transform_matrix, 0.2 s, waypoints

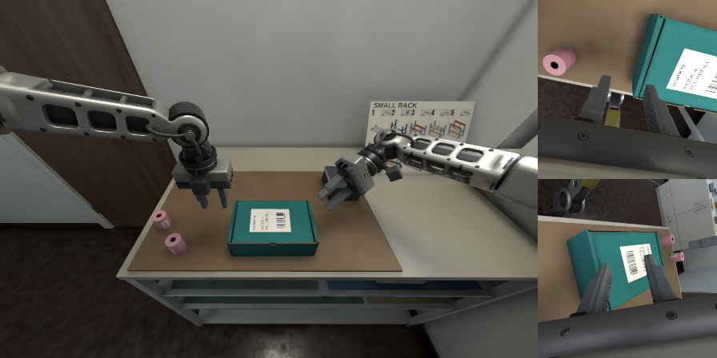R 423 -148 175, -42 73 -53, 0 59 81, 40. L 410 137 178, 0 -1 -100, 1 -100 1, 40. Base. Head 0 43. Camera 123 1 528, 73 0 -68, 0 -100 0
right matrix: -0.906 0.000 -0.422 0.423 -0.341 0.589 0.732 -0.148 0.248 0.808 -0.534 0.175; gripper: 0.040
left matrix: 1.000 0.006 0.001 0.410 0.006 -1.000 -0.010 0.137 0.001 0.010 -1.000 0.178; gripper: 0.040
base: 0.000 0.000 0.000
head: 0.001 0.752

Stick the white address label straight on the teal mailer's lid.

right matrix: -0.906 -0.001 -0.422 0.423 -0.342 0.589 0.732 -0.148 0.248 0.808 -0.534 0.175
left matrix: 1.000 0.007 -0.002 0.410 0.007 -1.000 -0.004 0.144 -0.002 0.004 -1.000 0.181
